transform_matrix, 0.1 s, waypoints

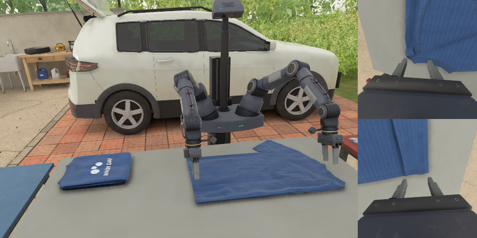R 701 -312 104, 30 0 -95, 95 1 30, 55. L 693 308 104, 31 0 -95, -95 -1 -31, 55. Base. Camera 1630 -439 747, -92 7 -38, 9 99 -5
right matrix: -0.011 0.954 0.300 0.701 1.000 0.012 0.000 -0.312 -0.004 0.300 -0.954 0.104; gripper: 0.055
left matrix: 0.006 -0.952 0.306 0.693 -1.000 -0.006 0.000 0.308 0.002 -0.306 -0.952 0.104; gripper: 0.055
base: 0.000 0.000 0.000

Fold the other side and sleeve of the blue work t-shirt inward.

right matrix: -0.012 0.972 0.233 0.640 1.000 0.012 -0.001 -0.311 -0.003 0.233 -0.973 0.101; gripper: 0.048
left matrix: 0.006 -0.972 0.234 0.612 -1.000 -0.006 0.002 0.278 0.000 -0.234 -0.972 0.103; gripper: 0.050
